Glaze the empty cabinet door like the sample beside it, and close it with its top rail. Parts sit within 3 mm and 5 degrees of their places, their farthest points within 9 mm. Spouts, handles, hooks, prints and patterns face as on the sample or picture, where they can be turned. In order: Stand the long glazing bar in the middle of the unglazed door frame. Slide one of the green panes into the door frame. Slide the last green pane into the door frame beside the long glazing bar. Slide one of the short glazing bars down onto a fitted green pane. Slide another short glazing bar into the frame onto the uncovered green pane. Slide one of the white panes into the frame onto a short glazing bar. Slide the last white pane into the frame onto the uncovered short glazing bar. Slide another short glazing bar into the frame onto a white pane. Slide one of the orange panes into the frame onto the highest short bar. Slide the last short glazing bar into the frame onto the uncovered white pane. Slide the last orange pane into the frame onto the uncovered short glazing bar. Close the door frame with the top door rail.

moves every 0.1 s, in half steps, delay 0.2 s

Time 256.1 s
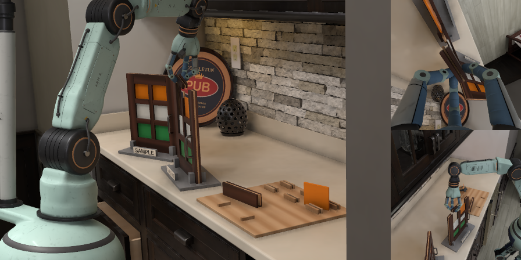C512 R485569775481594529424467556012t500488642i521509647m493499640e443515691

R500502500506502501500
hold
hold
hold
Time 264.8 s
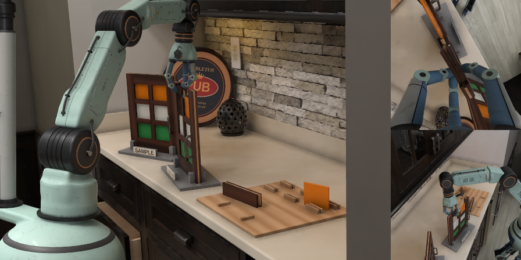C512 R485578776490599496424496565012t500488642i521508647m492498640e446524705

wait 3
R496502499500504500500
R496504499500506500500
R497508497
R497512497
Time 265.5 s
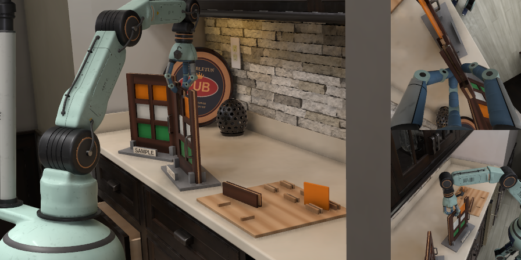C512 R485578776490599496425496566012t500488642i521508647m492498640e446524705

R497510497
hold
hold
hold
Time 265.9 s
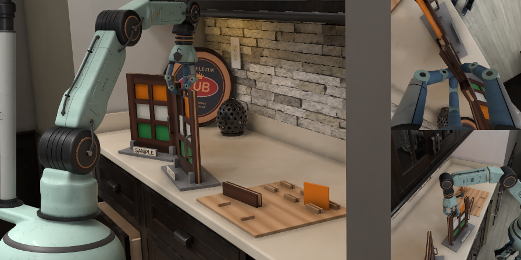C512 R485580776490599496426496567012t500488642i521508647m492498640e446524704

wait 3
Rt500504498i490491494m505501498
Rt500499500i499500500m501500500
Rt500498500i502501500m498501500
Rt500496500i503502500m496502500
R496502499500502500500
R496500499
Rm499502501
hold
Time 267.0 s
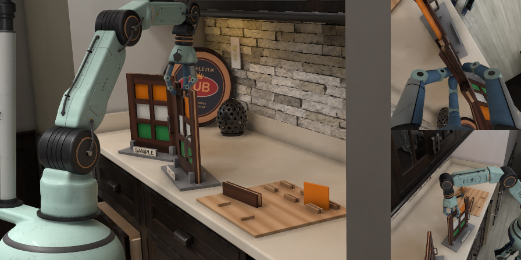C512 R485580776490599496426496567019t500484642i524510647m489499640e446524704

Ri500499500
hold
R499498494500502498500
R501496488501504494500
R503496480504504493500
R503496478504506491500
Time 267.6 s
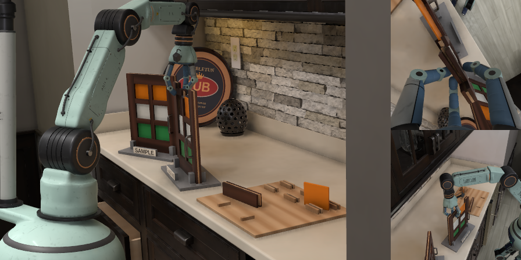C512 R485580775491600496427496568021t500483642i524510647m488501641e445523704

R503494476504508491500
R503494478504506491500
R502496482502504492500t500501501
hold
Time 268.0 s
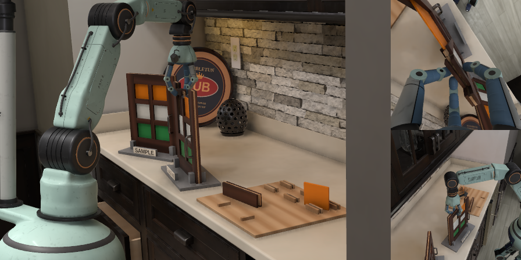C512 R486580771498600499430499571021t500483642i524509647m488501641e442519698

R500498498500502500500t500501500
hold
Rt500493504i488498500m498507506
Rt500493504
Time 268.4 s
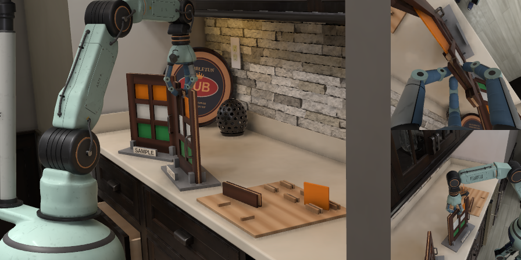C512 R487579769500600500431500572021t500483643i524509647m488501641e441517696

Ri496501499m499505504
Rt500503499i493498496m503501499
Rt500511496i486493492m512496494
Rt500513495i482491491m514494492
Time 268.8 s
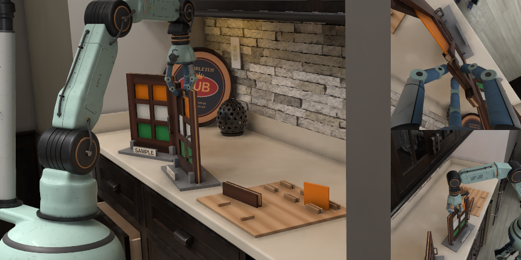C512 R486579769500600500431500572025t500477647i520510648m485506647e441517695

hold
hold
R500506500t500508496i481490490m511498494
R500510500t500509495i479488488m512498493
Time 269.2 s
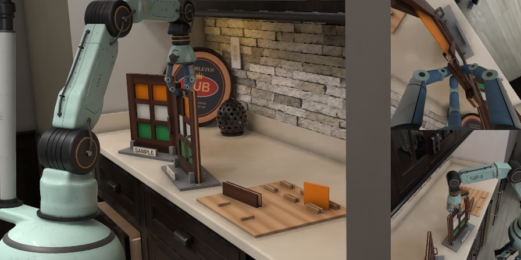C512 R486579769500600500431500572016t500484645i519510647m490501643e441517696

Rt500510494i477487486m514498492
R500506502t500509495m513499494
Rm512501495
hold
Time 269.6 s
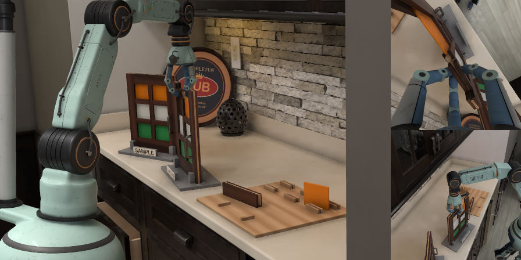C512 R486580769500600500431500572013t500486643i519511647m492499641e441516695

R502502500
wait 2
R502502500500498498500t500508496i477486486m512503495
R504504501500496498500
R504506501500496500500
R502508500
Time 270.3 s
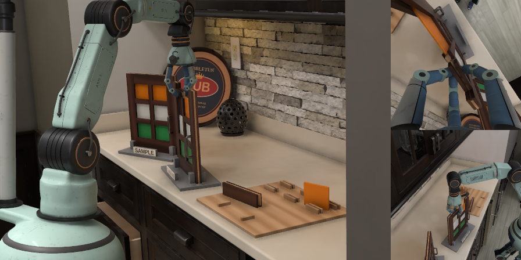C512 R486580769500600500430500572013t500486643i519510647m492498641e441516695

R502512500i478485486m512504495
R502512500
Ri478484486m512505496
hold
